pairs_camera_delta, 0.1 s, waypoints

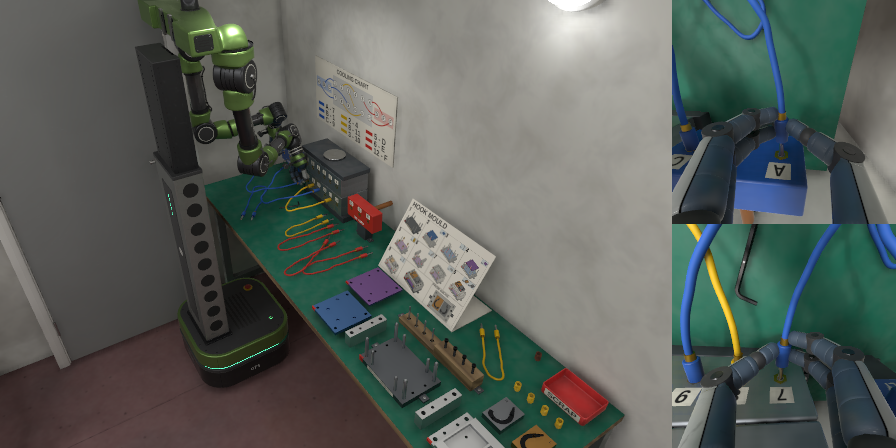R -171 -199 2456, -3 76 64, -68 -48 55, 8, tips 0 -13 143, 12 13 145, -12 11 147. L -298 -352 2597, 3 87 50, -47 -43 77, 8, tips 0 10 142, 12 -14 145, -12 -15 145. Base. Camera 2150, -1 -82 -57

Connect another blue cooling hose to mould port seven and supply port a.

R: position x=+1 y=+0 z=+0 rotation rx=+0.3 ry=-0.2 rz=-0.6 grip=-8 thumb thumb_x=+0 thumb_y=+22 thumb_z=-12 index index_x=+0 index_y=-16 index_z=-7 middle middle_x=+0 middle_y=-21 middle_z=-10 | L: position x=+1 y=-1 z=+1 rotation rx=+0.0 ry=+0.0 rz=+0.1 grip=-8 thumb thumb_x=+0 thumb_y=-20 thumb_z=-10 index index_x=+0 index_y=+17 index_z=-7 middle middle_x=+0 middle_y=+19 middle_z=-8 | base forward=+0 left=+0 turn_left=+0.0
